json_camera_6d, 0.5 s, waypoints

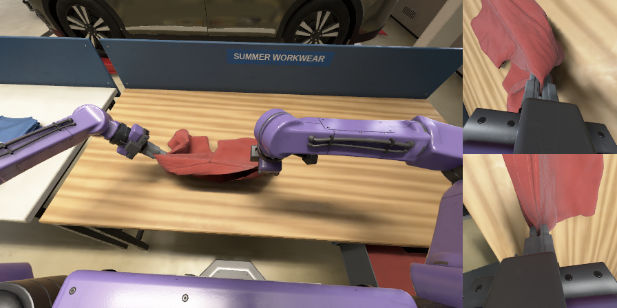R 96 35 543, 3 36 93, 7 -93 35, 4. L -240 5 634, 65 45 61, -67 71 19, 7. Base. Head 3 54. Camera 1471, 0 -58 -81
{"right": {"position": [0.096, 0.035, 0.543], "rotation": [-0.997, -0.056, 0.050, 0.070, -0.933, 0.353], "gripper": 0.004}, "left": {"position": [-0.240, 0.005, 0.634], "rotation": [0.350, 0.540, -0.766, -0.675, 0.712, 0.194], "gripper": 0.007}, "base": [0.000, 0.000, 0.000], "head": [0.050, 0.949]}

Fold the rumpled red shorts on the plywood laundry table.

{"right": {"position": [0.093, 0.115, 0.559], "rotation": [-0.998, -0.049, 0.050, 0.065, -0.913, 0.403], "gripper": 0.001}, "left": {"position": [-0.243, 0.057, 0.627], "rotation": [0.162, 0.706, -0.689, -0.777, 0.522, 0.353], "gripper": 0.006}, "base": [0.000, 0.000, 0.000], "head": [0.050, 0.949]}
